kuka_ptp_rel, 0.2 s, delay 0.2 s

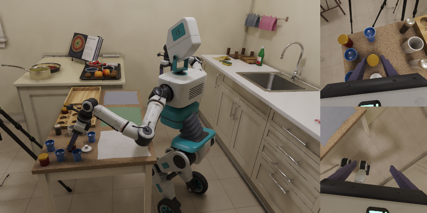R joints 98 56 -66 116 -70 115 -114, 362 -250 140, 0 0 -100, 0 -100 0, 128. L joints 120 125 -93 105 -111 89 19, 243 707 39, 33 31 -89, 68 -73 0, 56. Torso joints 205. Base. Camera -699 1171 744, 56 -71 -44, -77 -63 4

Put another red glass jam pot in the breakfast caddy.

L: GRIP(47.5)
